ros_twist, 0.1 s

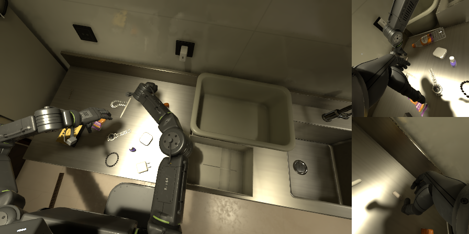R 695 -21 851, 0 0 -100, 100 0 0, 16, tips 14 19 91, 14 59 91, 5 36 63, -8 34 56, -18 33 50. L 442 121 980, 0 0 -100, -76 64 0, 81, tips 13 9 104, 18 -88 104, 3 -88 106, -10 -88 102, -24 -87 87. Base. Camera 250 -205 1666, 38 2 -92, 16 -99 5

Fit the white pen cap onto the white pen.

right_twist: {linear: {x: 0.000, y: 0.000, z: 0.000}, angular: {x: 0.00, y: 0.00, z: 0.00}}
right_gripper: {position: 0.016}
right_thumb: {thumb_x: 0.000, thumb_y: 0.000, thumb_z: 0.000}
right_index: {index_x: 0.000, index_y: 0.000, index_z: 0.000}
right_middle: {middle_x: 0.000, middle_y: 0.000, middle_z: 0.000}
right_ring: {ring_x: 0.000, ring_y: 0.000, ring_z: 0.000}
right_little: {little_x: 0.000, little_y: 0.000, little_z: 0.000}
left_twist: {linear: {x: 0.000, y: 0.000, z: 0.000}, angular: {x: 0.00, y: 0.00, z: 0.00}}
left_gripper: {position: 0.081}
left_thumb: {thumb_x: 0.000, thumb_y: 0.000, thumb_z: 0.000}
left_index: {index_x: 0.000, index_y: 0.000, index_z: 0.000}
left_middle: {middle_x: 0.000, middle_y: 0.000, middle_z: 0.000}
left_ring: {ring_x: 0.000, ring_y: 0.000, ring_z: 0.000}
left_little: {little_x: 0.000, little_y: 0.000, little_z: 0.000}
cmd_vel: {linear: {x: 0.000, y: 0.000}, angular: {z: 0.00}}
